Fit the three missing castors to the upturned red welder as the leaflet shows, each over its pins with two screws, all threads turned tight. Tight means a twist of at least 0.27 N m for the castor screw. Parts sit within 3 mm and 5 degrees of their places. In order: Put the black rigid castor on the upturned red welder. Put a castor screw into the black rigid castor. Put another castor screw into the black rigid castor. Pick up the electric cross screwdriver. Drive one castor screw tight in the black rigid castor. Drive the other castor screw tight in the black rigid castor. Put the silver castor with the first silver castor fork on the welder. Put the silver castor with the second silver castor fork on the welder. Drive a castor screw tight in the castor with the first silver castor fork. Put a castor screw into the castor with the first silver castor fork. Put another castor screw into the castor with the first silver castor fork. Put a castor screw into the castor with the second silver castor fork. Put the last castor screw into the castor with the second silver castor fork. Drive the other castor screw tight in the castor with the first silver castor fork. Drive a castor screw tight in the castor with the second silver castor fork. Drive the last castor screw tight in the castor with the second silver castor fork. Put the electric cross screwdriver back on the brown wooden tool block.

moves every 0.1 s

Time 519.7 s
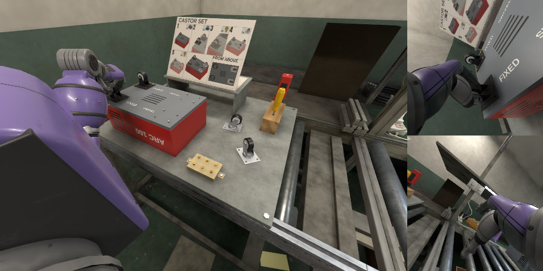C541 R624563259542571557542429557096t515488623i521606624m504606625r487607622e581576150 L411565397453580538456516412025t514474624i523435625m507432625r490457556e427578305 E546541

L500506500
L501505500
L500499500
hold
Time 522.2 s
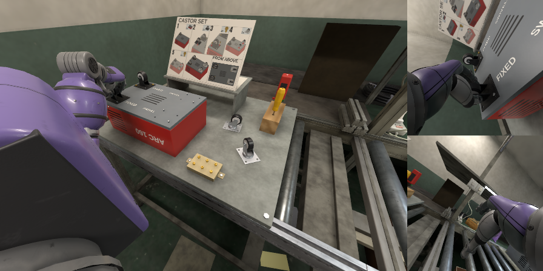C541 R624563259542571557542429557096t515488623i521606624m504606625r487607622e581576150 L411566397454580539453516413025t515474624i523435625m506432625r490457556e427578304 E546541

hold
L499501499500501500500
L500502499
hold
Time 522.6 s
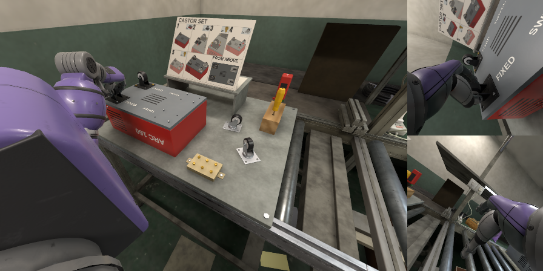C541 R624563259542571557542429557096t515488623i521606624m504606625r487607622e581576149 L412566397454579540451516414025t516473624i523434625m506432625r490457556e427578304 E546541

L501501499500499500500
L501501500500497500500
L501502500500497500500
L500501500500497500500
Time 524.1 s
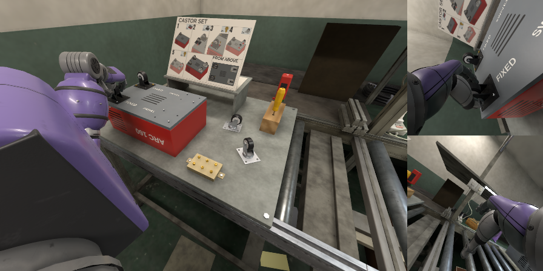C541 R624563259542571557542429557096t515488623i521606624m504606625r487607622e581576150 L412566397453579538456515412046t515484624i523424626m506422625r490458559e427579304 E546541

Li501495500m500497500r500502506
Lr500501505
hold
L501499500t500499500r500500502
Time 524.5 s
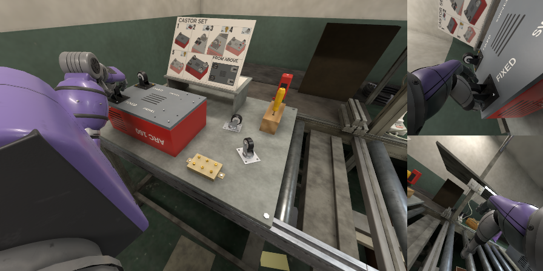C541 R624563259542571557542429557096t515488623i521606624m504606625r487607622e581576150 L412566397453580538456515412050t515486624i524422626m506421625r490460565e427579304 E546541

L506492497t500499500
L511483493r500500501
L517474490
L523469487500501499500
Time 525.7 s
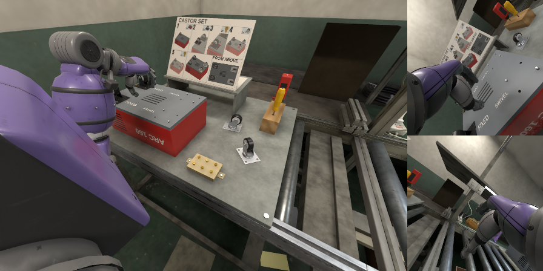C541 R624563259542571557542429557096t515488623i521606624m504606625r487607622e581576150 L453554375490588545432527432049t515485624i524422626m506421625r490460566e433581306 E546541

L540506477497515489500e499509489
L540506478497515489500e502510490
L540506479498515489500e501510489
L541507478498515489500
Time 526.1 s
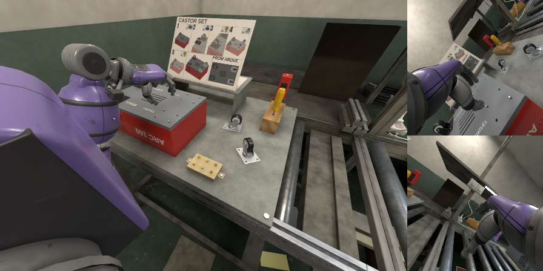C541 R624563259542571557542429557096t515488623i521606624m504606625r487607622e581576150 L471557365513590542423536447049t515485624i524422626m506421625r490460566e433585301 E546541

L540506478498515489500
L540506479498515489500
L540506479498515489500
L541506478498515489500e523514491
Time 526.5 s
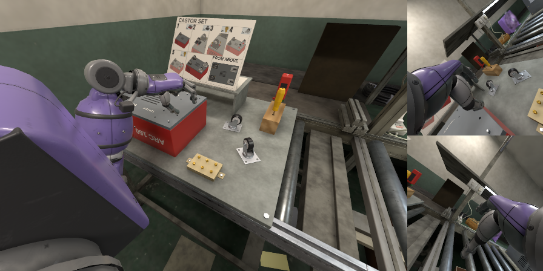C541 R624563259542571557542429557096t515488623i521606624m504606625r487607622e581576150 L490559355536587534420547464049t515485624i524422626m506421625r490460566e440591297 E546541

L540506479498515489500e524514491
L541506479498515489500e523513489
L540506479498514490500e523512489
L541506479498514490500e524511488
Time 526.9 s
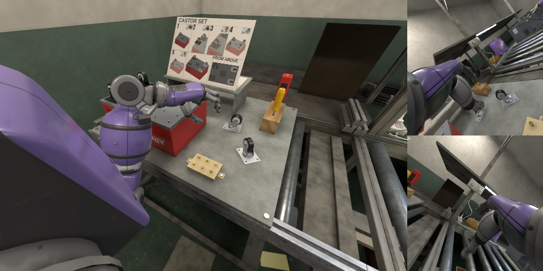C541 R624563259542571557542429557096t515488623i521606624m504606625r487607622e581576150 L508561345555581522422559480049t515485624i524422626m506421625r490460566e450596293 E546541

L537505481498513490500e522509489
L534505483498513491500e520508489
L529505485499511492500e518506491
L524504488499508494500
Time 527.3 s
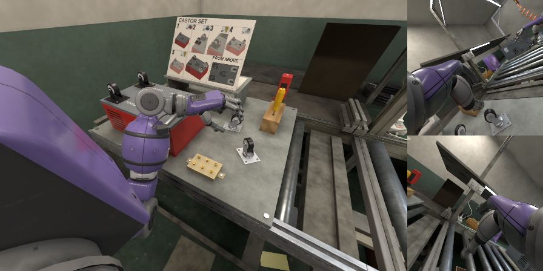C541 R624563259542571557542429557096t515488623i521606624m504606625r487607622e581576150 L523563337568573509427568492049t515485624i524422626m506421625r490460566e459600288 E546541

L518503491499506495500
L513502493500505496500
L507501496500503498500
hold
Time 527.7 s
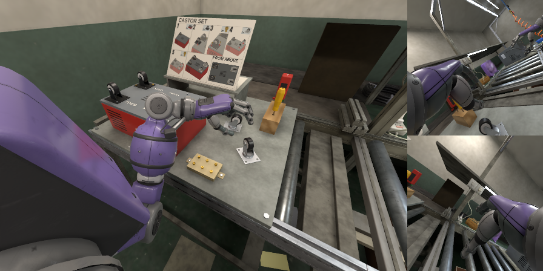C541 R624563259542571557542429557096t515488623i521606624m504606625r487607622e581576150 L528564334571570505430571496049t515485624i524422626m506421625r490460566e462601286 E546541

hold
hold
R500498500 L499498501
R500494500e498498502 L499494500e487492502
R500487500e496494503 L500487500e477484503
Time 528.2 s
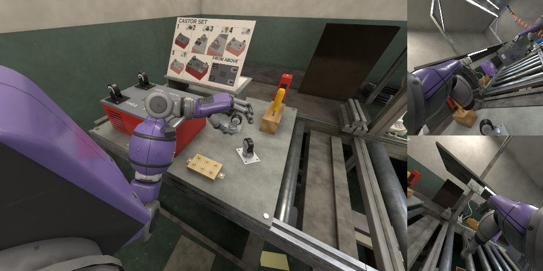C541 R624562259542571557542429557096t515488623i521606624m504606625r487607622e581577150 L528563335571570505430571496049t515485624i524422626m506421625r490460566e460601287 E546541

R500481500e496488503 L500482500e476478503
R500477500500500500500e498483503 L500478500500500499500e479475504
R500472500e500481503 L500472500e481472507
R500472500501500499500e500480503 L500472500e484472506
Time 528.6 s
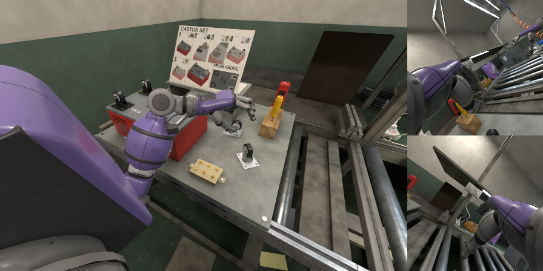C541 R625560261542570557541429557096t515488623i521606624m504606625r487607622e582579153 L530561336572570505430572496049t515485624i524422626m506421625r490460566e453599292 E546541

R500476500e498481502 L500476500e488474503
R500479500e498481502 L500479500e491476500
R500478500e498480502 L500478500501500500500e491475500
R500478500e497480502 L500478499e491474500
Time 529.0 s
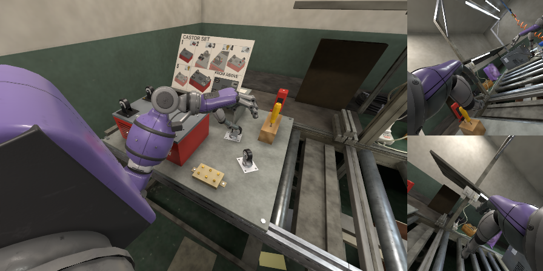C541 R628560263543570558541428556096t515488623i521606624m504606625r487607622e583580156 L532561338572570506431572496049t515485624i524422626m506421625r490460566e450598295 E546541

R500478500e497480501 L499478500e492474499
R500478500e496479501 L499478500500500499500e492474499
R499478500e495479501 L500478500e492474498
R499479500500500500500e495479501 L500479500e493473499
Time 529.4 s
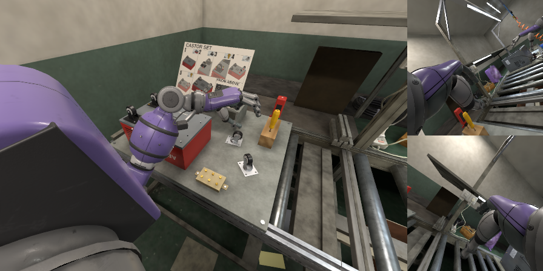C541 R631561266543569558541428556096t515488623i521606624m504606625r487607622e585582160 L535562341572569506431573496049t515485624i524422626m506421625r490460566e450597298 E546541

R500478499e495479501 L500479500e492473499
R500481499e494480500 L500481499e492474498
R500482500e493480501 L500482500e492474497
R500485500e492480501 L500484500e492474497
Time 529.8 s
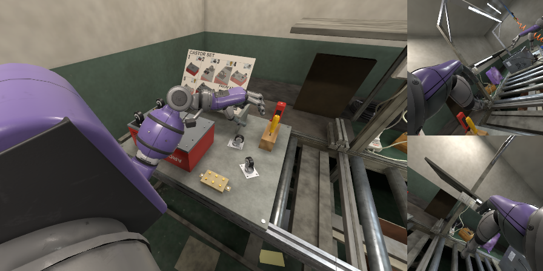C541 R636562271543569558541428556096t515488623i521606624m504606625r487607622e587583165 L540564346572569506431573497049t515485624i524422626m506421625r490460566e452595302 E546541

R500489500e491481501 L500488500499500501500e491475496
R500496501499500501500e492487501 Le491480496
R501502501498500501500e495495502 L500502501499500502500
R501505500e498501501 L500504501
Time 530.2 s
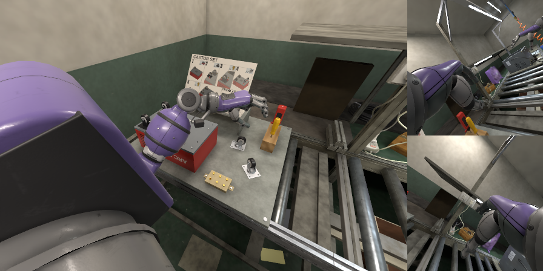C541 R640568275542571557542430557096t515488623i521606624m504606625r487607622e588583170 L544569350571571504430571495049t515485624i524422626m506421625r490460566e453593304 E546541

Re501501500
hold
hold
hold
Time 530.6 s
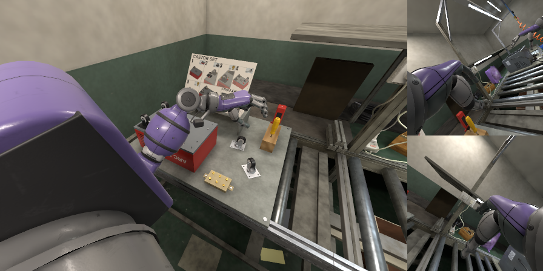C541 R640567274542571557542429557096t515488623i521606624m504606625r487607622e588584169 L544568350571571504430571495049t515485624i524422626m506421625r490460566e452593304 E546541

B501502501
B503506504
R499499501 B505511507
B507515509
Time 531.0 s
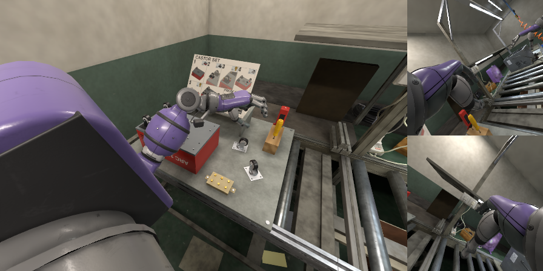C541 R640567275542571557542429557096t515488623i521606624m504606625r487607622e588584169 L544568350571571505430571496049t515485624i524422626m506421625r490460566e453593304 E546541

B508519511
B510524514
B512527517
B513530519
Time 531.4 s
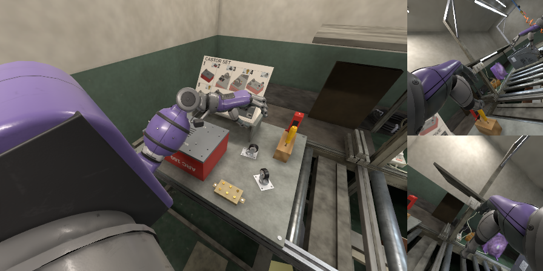C541 R640567274542571557542429557096t515488623i521606624m504606625r487607622e588584167 L544568350571570505430571496049t515485624i524422626m506421625r490460566e453593303 E546541

B514533520
B514535521
B515536522
B516537523
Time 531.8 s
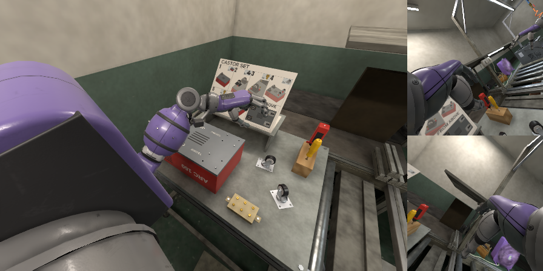C541 R640567274542571557542429557096t515488623i521606624m504606625r487607622e588584167 L544568350571570505430571496049t515485624i524422626m506421625r490460566e454593303 E546541

B516537523
B516537523
B516537523
B515535521
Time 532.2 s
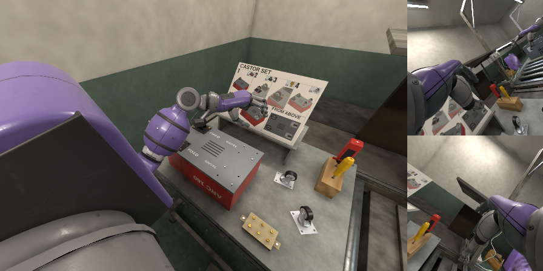C541 R640567274542571557542429557096t515488623i521606624m504606625r487607622e588584166 L544568350571570504430571495049t515485624i524422626m506421625r490460566e454593303 E546541

B514533520
B513531519
B512528518
B511525516
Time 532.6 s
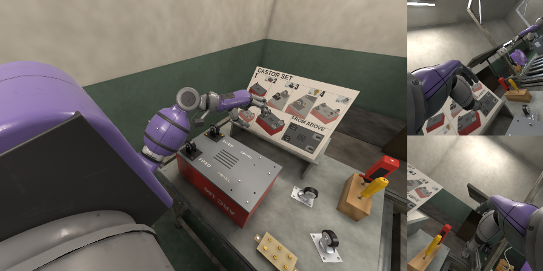C541 R640567274542571557542429557096t515488623i521606624m504606625r487607622e588584167 L544568350571570504430571495049t515485624i524422626m506421625r490460566e453593303 E546541

B509521513
B507517510
B505512507
B504508505
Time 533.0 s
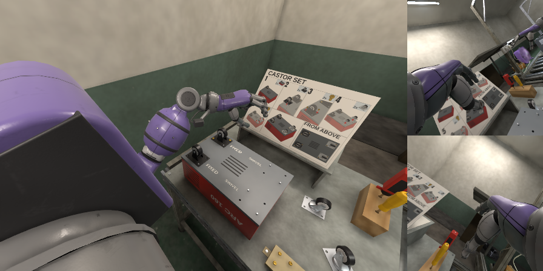C541 R640567274542571557542429557096t515488623i521606624m504606625r487607622e588584169 L544568350571570504430571495049t515485624i524422626m506421625r490460566e453593304 E546541

B502504503
hold
hold
hold
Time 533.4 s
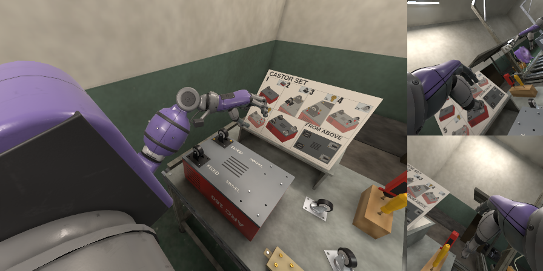C541 R640567274542571557542429557096t515488623i521606624m504606625r487607622e588584170 L544568350571570504430571496049t515485624i524422626m506421625r490460566e452593305 E546541

hold
hold
E495502
E474510
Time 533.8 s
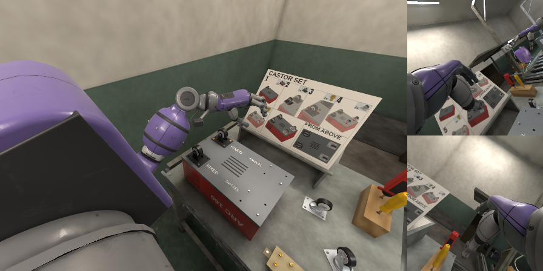C541 R639567276541571557541429558096t515488623i521606624m504606625r487607622e589583170 L543568350571570505430571495049t515485624i524422626m506421625r490460566e451593304 E546541

E442522
E411533
E392540
E391541
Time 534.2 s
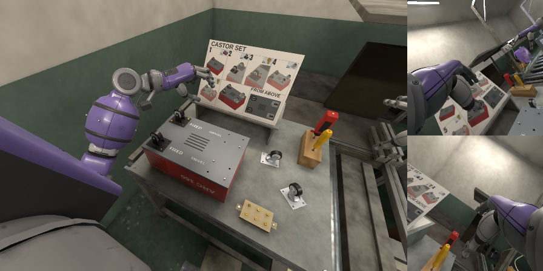C549 R612564325518571568517429569096t515488623i521606624m504606625r487607622e603580208 L495565359564570531437571469049t515485624i524422626m506421625r490460566e426590282 E524549

E408535
E441522
hold
hold
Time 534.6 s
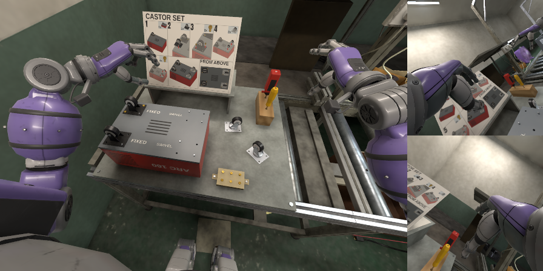C555 R583562351500571571499429571096t515488623i521606624m504606625r487607622e605578236 L461563354554570546447571454049t515485624i524422626m506421625r490460566e415588263 E509555

hold
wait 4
Lt500502500i500496500m500499500
Lt500510501i499488501m499493501r500501511
Lt500520501i498482501m499483501r499492536
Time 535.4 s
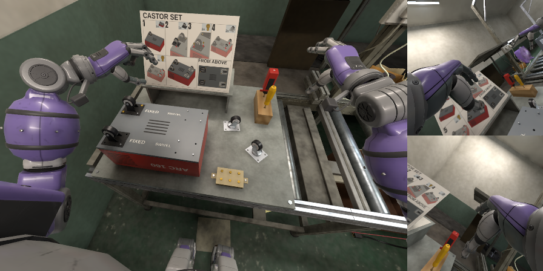C555 R582562352499571571498429571096t515488623i521606624m504606625r487607622e605578237 L461563354554570546447571454056t515488625i524416626m506419626r490461569e415587262 E509555

Lt500523499i497478498m498477500r497458553
Lt500516498m498481499r498441542
Lt500508498r499446517
Lr500475500
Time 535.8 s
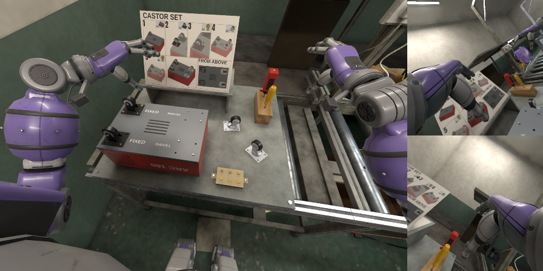C555 R582562352499571571498429571096t515488623i521606624m504606625r487607622e605578237 L461563354554570546447571454096t515511623i521395624m504395626r488406624e415587262 E509555

Lr500487498
L501501499t500498501i500505501m500502500r500498499
L507505495498498501500t500493501i500511501m500508500r500505499
L515511490496496502500t500489501i500514501m500511500r500510499
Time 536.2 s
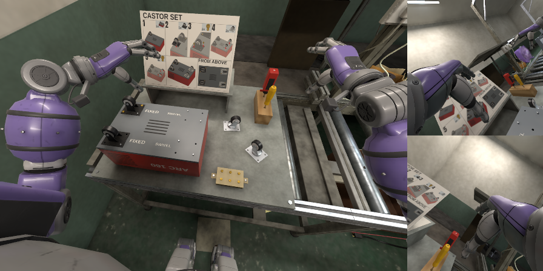C555 R582562352499571571498429571096t515488623i521606624m504606625r487607622e605578237 L462564353553571546447570452096t515510624i521401625m504397626r488398622e415588261 E509555

L523516485494494503500t500487501i500512500m500511500r500511500
L529520481492493504500i500511500m500512500r500512500
L533523479491492505500i500511500m500512500r500512500e517513485
L535525478491491506500t500496499i500511500m500512500r500512500e525516486
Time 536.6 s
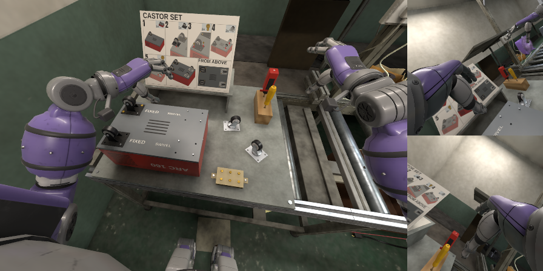C555 R582562352499571571498429571096t515488623i521606624m504606625r487607622e605578237 L473573345543579543449561439067t515497625i521417626m504413626r488414622e420593255 E509555

L536526477491491506500t500492500i500512500m500512500r500512500e529516487
L535526477490491505500t500490500i500512500m500512500r500512500e533516487
L535526477490491505500t500491500i500513500m500513500r500512500
L535526478490491506500t500491500i500506500m500512500r500511500
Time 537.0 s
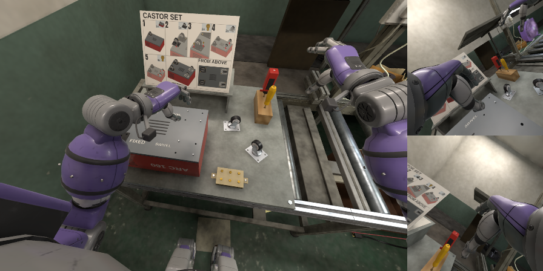C555 R582562352499571571498429571096t515488623i521606624m504606625r487607622e605578237 L489585334531588535454547425042t515487625i521432626m504429626r488429622e434599248 E509555

L535525479491491506500t500490500i500505500m500506500r500505500e526507492
L536525478491491505500t500488500m500504500r500504500e513503498
L534528478490491505500t500495499i500503499m500502499e506501503
L530531479490491506500t501486496i500508497m500506498e505500508
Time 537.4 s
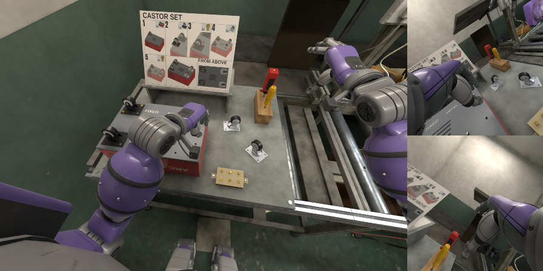C555 R582562352499571571498429571096t515488623i521606624m504606625r487607622e605578237 L503597324520595526462531413023t515475625i521437626m504436625r488436622e442601246 E509555

L528534481490491506500t500495500i500499500m500501500e505499511
L526538483490491505500t501490498i500503499m500502499e505498514
L523539486490491505500t502482494i500508497m500504498e506498515
L521542487490491505500t500501500i500499500m500499500e510499513
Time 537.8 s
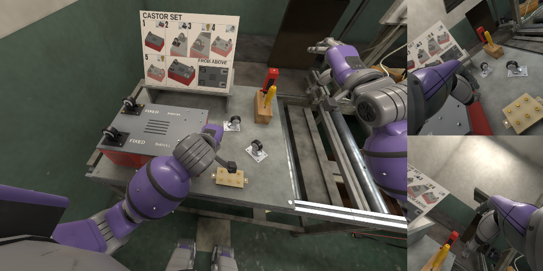C555 R582562352499571571498429571096t515488623i521606624m504606625r487607622e605578237 L514613316508599513473515405005t516462622i521443623m504440624r488437622e445601252 E509555

L518540489491491505500t499508503i500494502m500497502e513499509
L515539490492492504500m500496502e516501502
L511534493494495503500
L507532495496497502500
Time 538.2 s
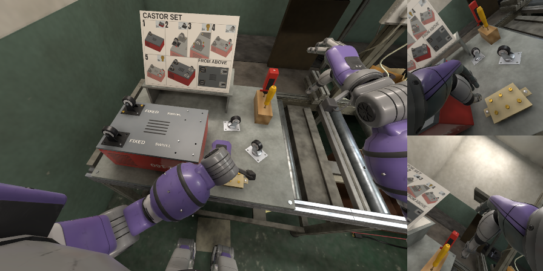C555 R582562352499571570498430571096t515488623i521606624m504606625r487607622e605578237 L521630311500600502484502401017t515469624i521438625m504437625r488437622e451601253 E509555

L504524498i500499500
L501520499
L500512500
hold
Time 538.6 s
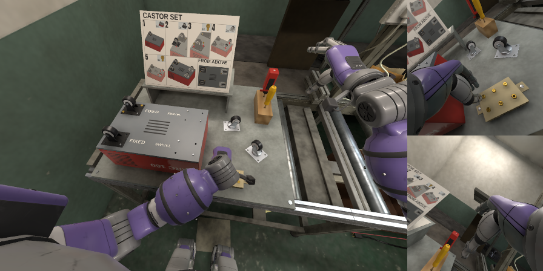C555 R582562352499571571498429571096t515488623i521606624m504606625r487607622e605578237 L522639311500600500485500401018t515470625i521437625m504437625r488437622e452602251 E509555

hold
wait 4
L500501500
L500502499
L500504498
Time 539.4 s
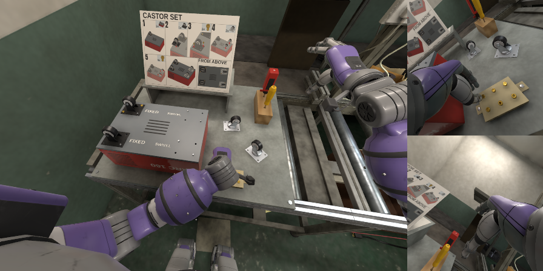C555 R582562352499571571498429571096t515488623i521606624m504606625r487607622e605578237 L522639310500600501485501401018t515470625i521437625m504437625r488437622e451602251 E509555

L501505498
L501504498
L501504498
L500504498
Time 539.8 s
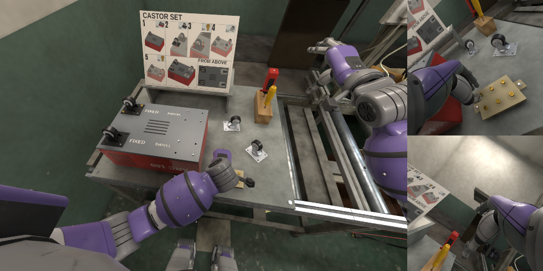C555 R582562352499571571498429571096t515488623i521606624m504606625r487607622e605578237 L522641310500600500485501401018t515470625i521437625m504437625r488437622e451602250 E509555

L500504499
L501504499
L501505498
L501504498
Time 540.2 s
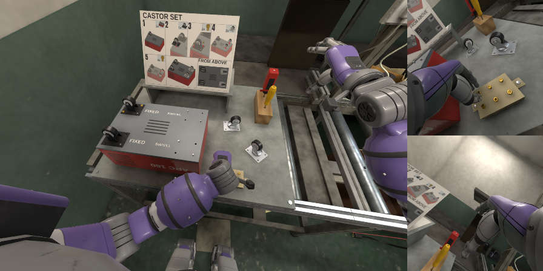C555 R582562352499571571498429571096t515488623i521606624m504606625r487607622e605578237 L522643309500600500485500401018t515470625i521437625m504437625r488437622e451602249 E509555

L500504499
L500505500
L500505500
L500505500
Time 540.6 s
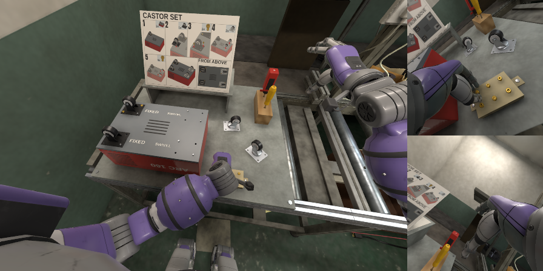C555 R582562352499571571498429571096t515488623i521606624m504606625r487607622e605578237 L522645309500600501485501401018t515470625i521437625m504437625r488437622e451602249 E509555

L500505500
L500505500
L500505500
L500500500
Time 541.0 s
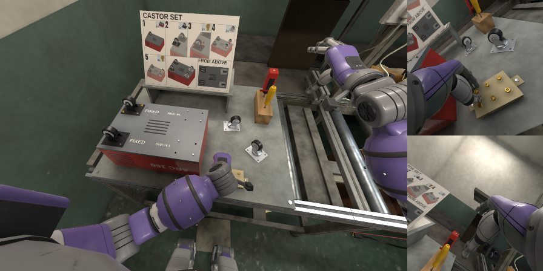C555 R582561352499571571498429571096t515488623i521606624m504606625r487607622e605578237 L523647309500600501485501401018t515470625i521437625m504437625r488437622e452602249 E509555

hold
L500500500
hold
hold
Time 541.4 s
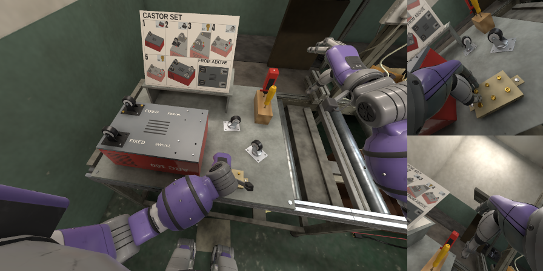C555 R582562352499571571498429571096t515488623i521606624m504606625r487607622e605578237 L523646309500600500485500401018t515470625i521437625m504437625r488437622e451602248 E509555

hold
Lt500495500i500503500m500504500r500504500
Lt500494500i500504500m500505500r500505500
Lt500494500i500505500m500505500r500505500
Lt500494500i500505500m500506500r500505500
